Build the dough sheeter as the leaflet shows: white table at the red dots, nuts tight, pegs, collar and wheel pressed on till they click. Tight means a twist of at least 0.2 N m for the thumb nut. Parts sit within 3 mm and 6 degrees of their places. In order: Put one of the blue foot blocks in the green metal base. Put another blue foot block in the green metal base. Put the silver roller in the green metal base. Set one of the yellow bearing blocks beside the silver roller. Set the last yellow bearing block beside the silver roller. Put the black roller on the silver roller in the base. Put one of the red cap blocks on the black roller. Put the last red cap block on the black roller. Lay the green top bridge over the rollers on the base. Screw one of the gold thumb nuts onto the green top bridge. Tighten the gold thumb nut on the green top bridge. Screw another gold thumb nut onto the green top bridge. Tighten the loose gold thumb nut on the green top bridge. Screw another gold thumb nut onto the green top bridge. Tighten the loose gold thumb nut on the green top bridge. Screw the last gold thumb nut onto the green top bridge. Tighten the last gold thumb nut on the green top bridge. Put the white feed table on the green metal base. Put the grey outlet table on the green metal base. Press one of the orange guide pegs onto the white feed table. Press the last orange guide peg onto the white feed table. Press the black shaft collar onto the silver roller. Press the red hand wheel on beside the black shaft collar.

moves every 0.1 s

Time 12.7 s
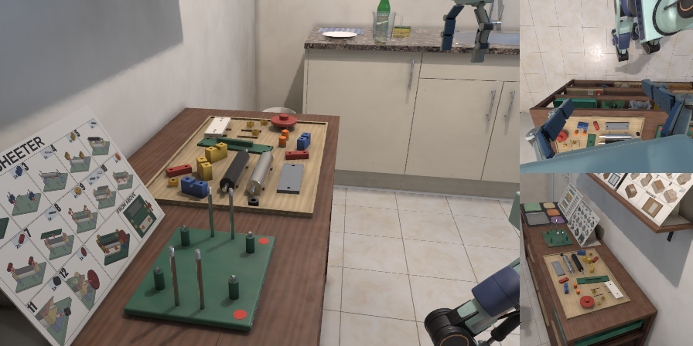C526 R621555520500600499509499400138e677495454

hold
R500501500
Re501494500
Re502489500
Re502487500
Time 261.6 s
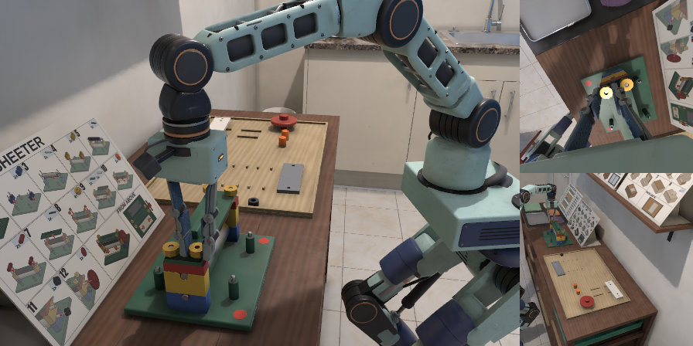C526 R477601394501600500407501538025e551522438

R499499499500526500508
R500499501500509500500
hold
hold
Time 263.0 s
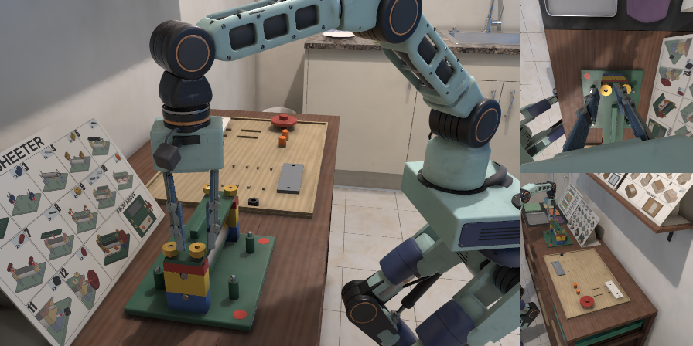C526 R477597394500600500402500480033e551521440

R500500500500441500500
R500500500500442500500
R500500500501442500500
R500500500501442500500e493503510
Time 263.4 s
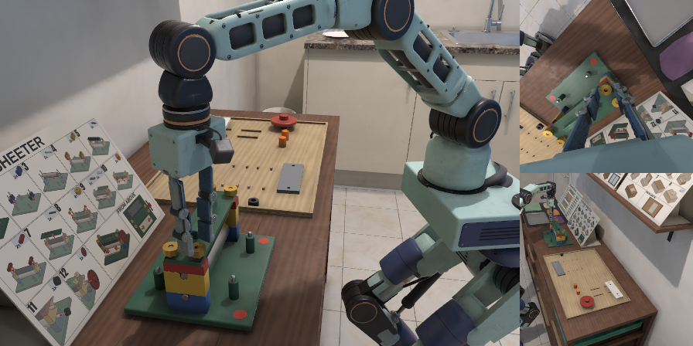C526 R477597393500600501452500412033e549521443

R500500500500441500500
R500500501500442500500
R501501500500442500500
R500501500500442500500
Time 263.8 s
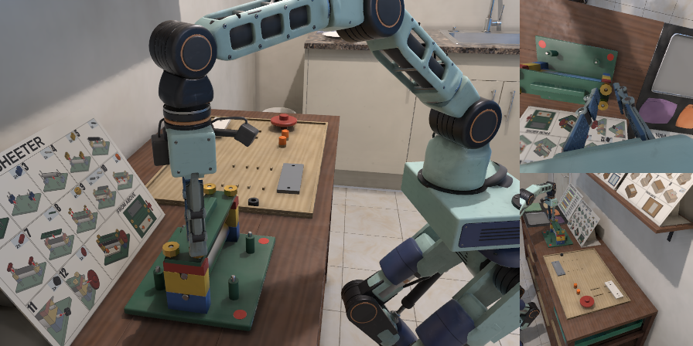C526 R477597394500600500535500406033e546522447

R500500500500442500500
R500500500501442500500
R500500500501442500500
R500500500500443500500
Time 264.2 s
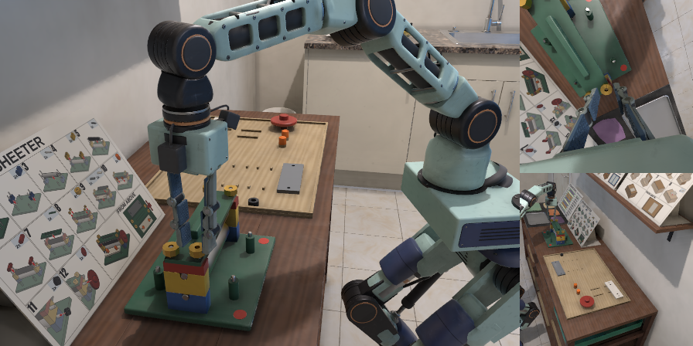C526 R477597393500600500594500467033e544523450

R500500500500443500500
R500500500500442500500
R500500500500443500500
R500500500500441501500
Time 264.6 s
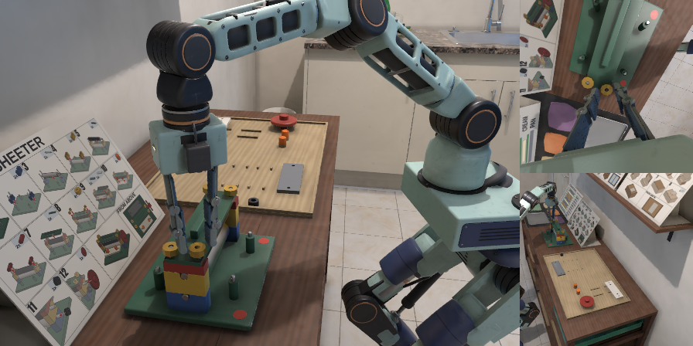C526 R477597394500600500587500550033e542525453

R500500500500442501500e493506509
R500501500500442500500
R499503500501443500500
R500505499500445500500
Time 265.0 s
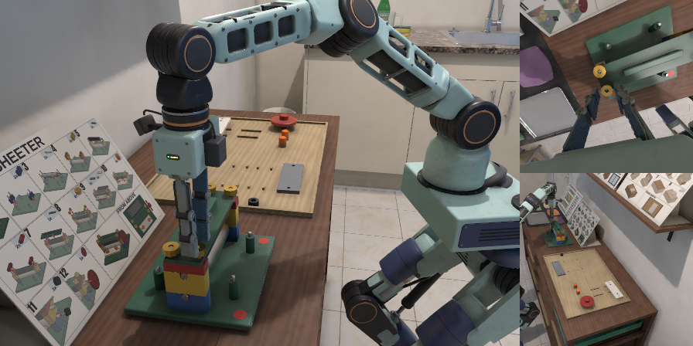C526 R477597393500600500518500598033e539527456

R501508500500458500500
R500509501500474500479
R500506499500488501500
R500503500
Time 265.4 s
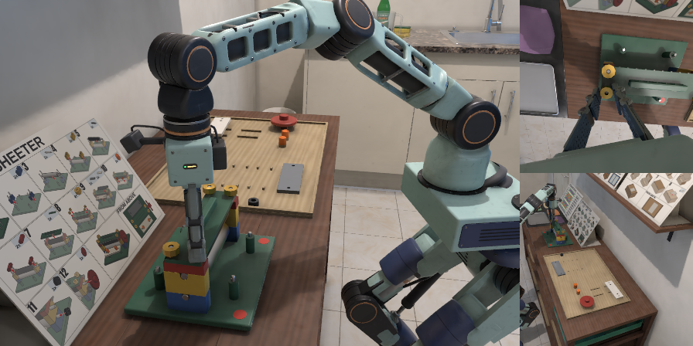C526 R477600394500600500483500599027e537529457

hold
R500501500500500499500
hold
hold
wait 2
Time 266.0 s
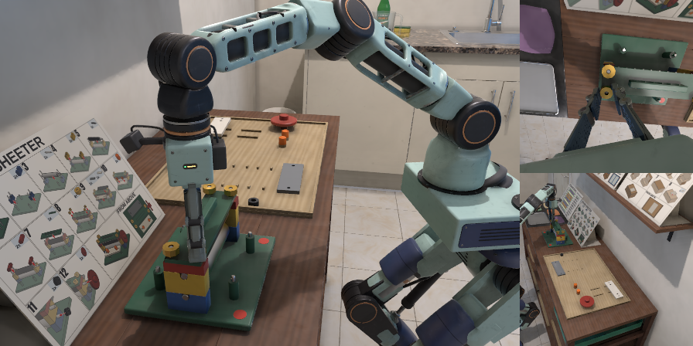C526 R477600394500600500483500599026e537529457

R500501499500518500500
R500501499500538500500
R500501499499550500500
R500501499499556500500
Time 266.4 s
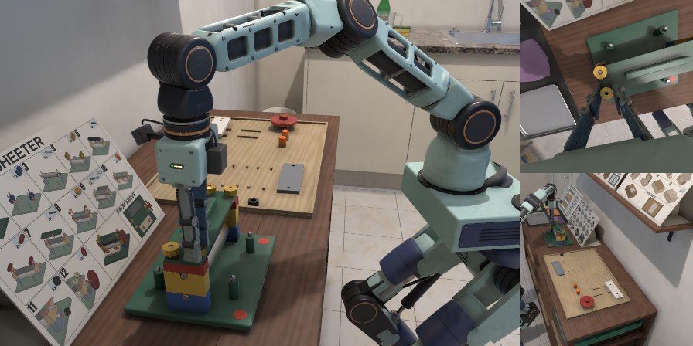C526 R477601394500600500530500595026e539527456

R500501499499557500500
R500501499499558500500e504495496
R500501499499559500500
R500501498499558500500
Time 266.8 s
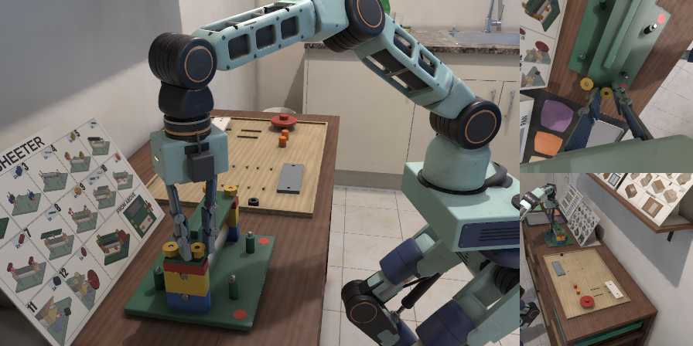C526 R477601394500600500592500539026e541525454

R500501498500559500500
R499501498500558500500
R499501498499559500500
R499501498499559500500
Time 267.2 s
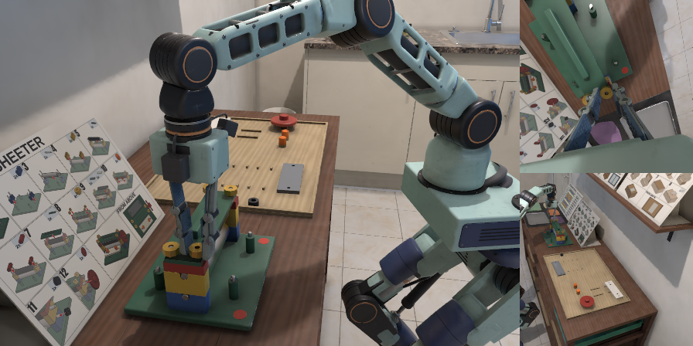C526 R477601394500600500588500453026e544523450

R499501498499558500500
R499501498500559500500
R499501499500559500500
R499501499499559501500
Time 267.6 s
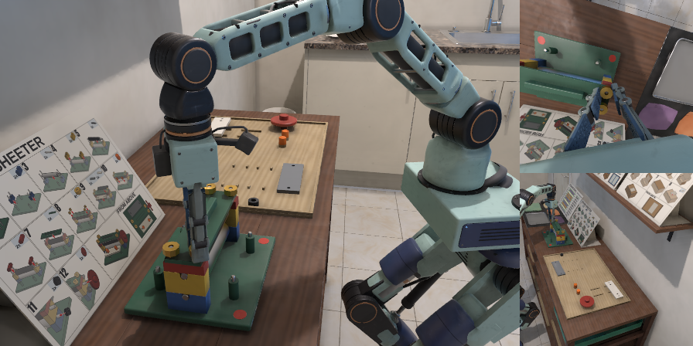C526 R477601394501600501531500405026e547522446

R498501499499558501500
R498501499499558500500e503499495
R498501499499559500500
R499501499499558500500
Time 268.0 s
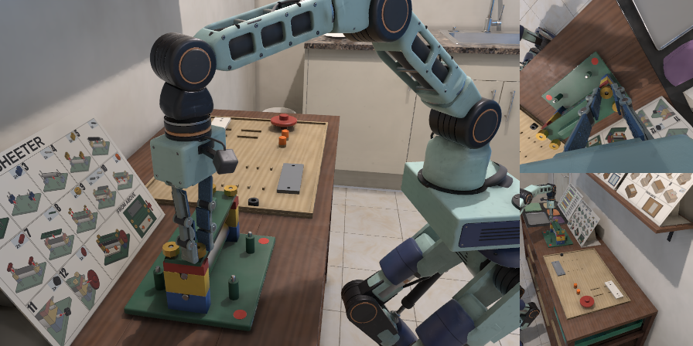C526 R477601394501600500438501422026e549522443

R499501500500559501500
R499500500500558501500
R499500500500560500500
R499500500500558500500
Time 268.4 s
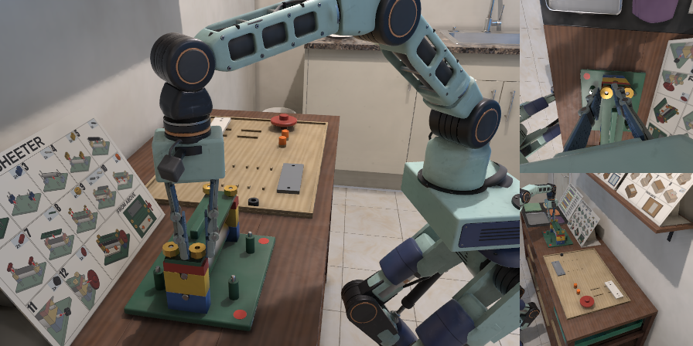C526 R477601394501600500400501498026e551522439

R499500500500553501500
R500500500500544501515
R500500500500526500507
R500500500500509500500
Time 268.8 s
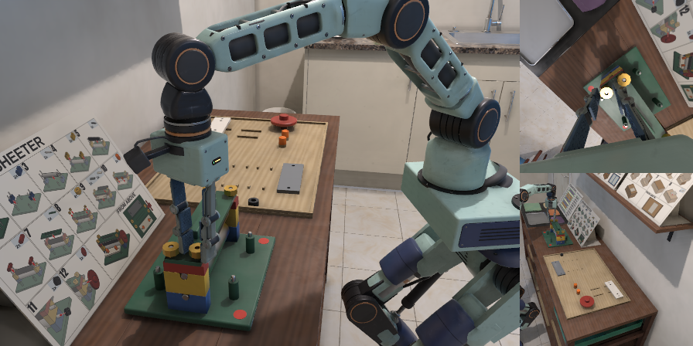C526 R477601393501600500418501557038e553521437

hold
hold
hold
R500495500500492500500
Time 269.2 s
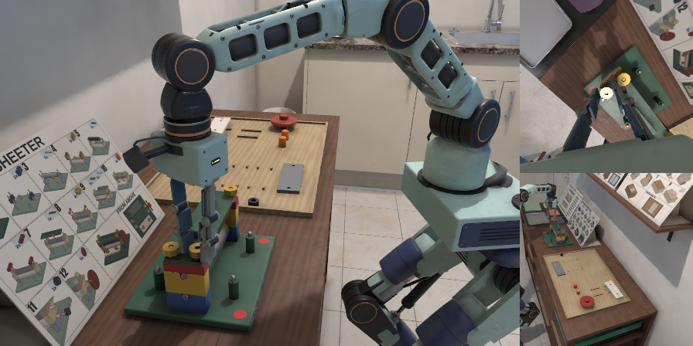C526 R477601394500600500418500557033e553521437

R500491500500481500500
R500491500500465500500
R500494500500450500500
R499496500500443500500
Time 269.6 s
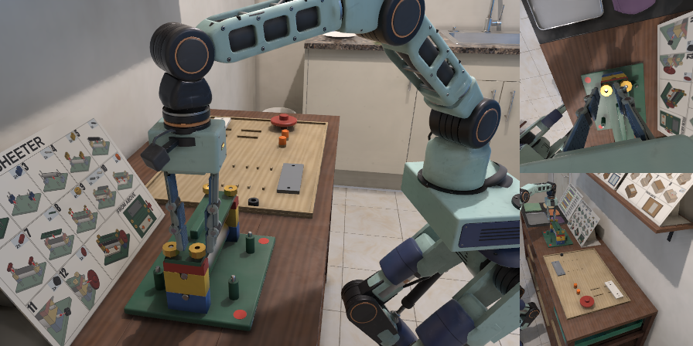C526 R477597394500600500400500501033e552521439

R500498500500442500500
R500501500501443500500
R500501500501442501500
R500500500500442500500e494500511
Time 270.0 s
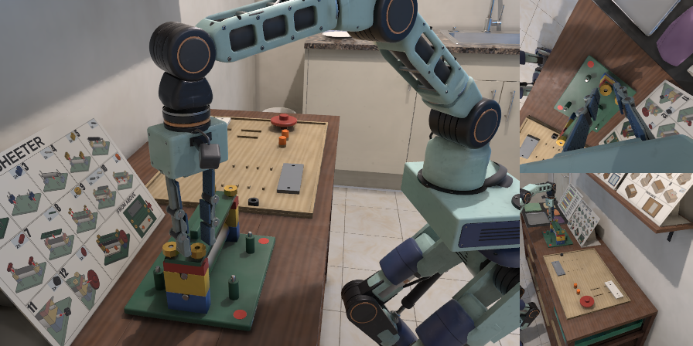C526 R477597393500600501434500425033e550521442

R500499500500442500500
R500500500500442500500
R501501500500442500500
R500500501500442500500
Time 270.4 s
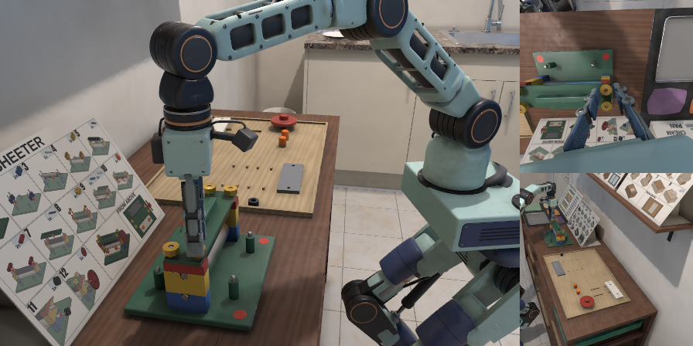C526 R477597394500600500515500401033e547521446

R500500500501443500500
R500500499501443500500
R500501500500443500500
R500501501500442500500
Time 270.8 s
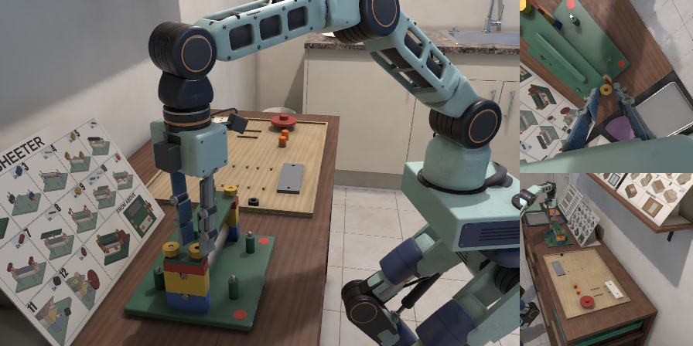C526 R477597394500600500585500447033e545522449

R500500500500441500500
R500500499500443500500
R499500500500442501500e492505509
R500500500501442501500
